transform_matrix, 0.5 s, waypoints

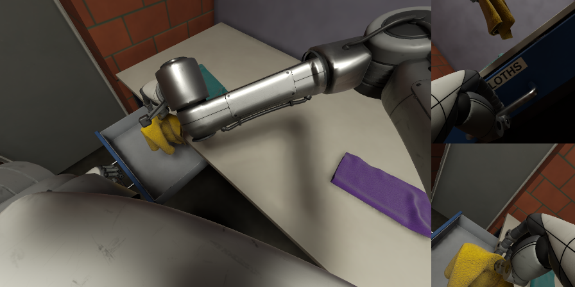R 378 308 1029, 6 12 -99, 43 89 13, 0, tips 18 48 132, 27 65 136, 6 65 136, -11 57 132. L 221 504 717, 49 -21 -85, -78 33 -53, 0, tips 19 -50 131, 19 -59 135, 6 -54 133, -11 -57 131. Base. Head 22 58. Camera 117 30 1433, 49 20 -85, 37 -93 0
right matrix: -0.902 0.428 0.060 0.378 0.432 0.894 0.117 0.308 -0.004 0.131 -0.991 1.029; gripper: 0.000; thumb: 0.018 0.048 0.132; index: 0.027 0.065 0.136; middle: 0.006 0.065 0.136; ring: -0.011 0.057 0.132
left matrix: -0.396 -0.780 0.485 0.221 -0.918 0.333 -0.215 0.504 0.006 -0.530 -0.848 0.717; gripper: 0.000; thumb: 0.019 -0.050 0.131; index: 0.019 -0.059 0.135; middle: 0.006 -0.054 0.133; ring: -0.011 -0.057 0.131
base: 0.000 0.000 0.000
head: 0.384 1.011

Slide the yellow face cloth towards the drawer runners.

right matrix: -0.811 0.582 0.065 0.436 0.586 0.806 0.087 0.221 -0.002 0.108 -0.994 1.037; thumb: 0.021 0.074 0.119; index: 0.022 0.044 0.127; middle: 0.006 0.052 0.131
left matrix: -0.393 -0.780 0.486 0.221 -0.919 0.331 -0.213 0.504 0.005 -0.531 -0.848 0.719; thumb: 0.021 -0.073 0.119; index: 0.021 -0.041 0.127; middle: 0.006 -0.051 0.131; ring: -0.011 -0.054 0.130
